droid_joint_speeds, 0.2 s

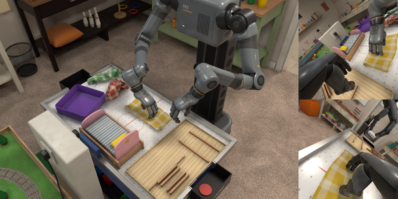R joints 27 20 -38 94 59 -74 -45, 505 11 17, 0 1 -100, 1 100 1, 56, tips 17 10 124, 27 83 125, 6 83 124, -16 83 121. L joints 5 30 -6 126 38 -84 -2, 515 232 149, 1 0 -100, -87 49 0, 30, tips 17 -24 123, 26 -70 124, 6 -70 124, -15 -70 121. Torso joints 629. Base. Camera 1203 753 1070, -50 -52 -69, -70 72 -4

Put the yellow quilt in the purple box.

[0.00, -0.01, 0.00, -0.02, 0.00, 0.01, -0.01, 0.42, 0.000, 0.007, 0.000, 0.000, -0.005, 0.000, 0.000, -0.005, 0.000, 0.000, -0.005, 0.000, 0.00, 0.00, 0.00, 0.00, 0.00, 0.00, 0.00, 0.69, 0.000, 0.000, 0.000, 0.000, 0.000, 0.000, 0.000, 0.000, 0.000, 0.000, 0.000, 0.000, -0.001, 0.000, 0.000, 0.00]
